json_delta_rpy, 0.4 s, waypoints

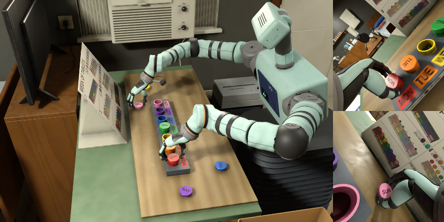R 656 -195 24, 0 0 -100, 97 26 0, 38, tips 13 15 104, 18 66 105, 3 66 105. L 573 213 64, 0 0 -100, -100 8 0, 42, tips 13 -11 105, 17 -65 106, 3 -65 105. Base. Camera 734 1069 871, -13 -81 -57, -99 17 -1

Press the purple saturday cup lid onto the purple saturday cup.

{"right": {"position": {"x": 0.0, "y": -0.3, "z": 6.9}, "grip": 0.28, "thumb": {"thumb_x": 0.9, "thumb_y": 10.8, "thumb_z": -1.7}, "index": {"index_x": -0.4, "index_y": -7.5, "index_z": -1.1}, "middle": {"middle_x": 0.0, "middle_y": -5.0, "middle_z": -1.1}}, "left": {"position": {"x": -6.9, "y": 41.8, "z": 28.5}, "grip": 0.72, "thumb": {"thumb_x": 0.0, "thumb_y": 7.2, "thumb_z": 0.0}, "index": {"index_x": 0.0, "index_y": -9.6, "index_z": 0.0}, "middle": {"middle_x": 0.0, "middle_y": -9.6, "middle_z": 0.0}}}
